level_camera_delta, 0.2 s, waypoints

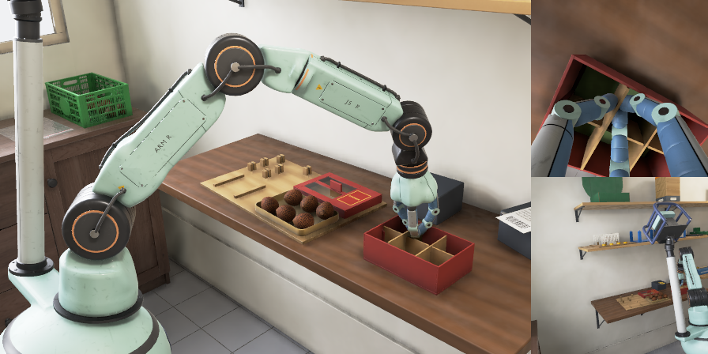R 286 613 1065, 15 98 15, 64 3 -77, 0, tips 0 -11 146, 6 3 146, -6 4 145. Base. Camera 675, -2 41 91, 100 5 0

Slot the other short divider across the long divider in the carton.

R500499500500500500499t500509495i491493494m510494494
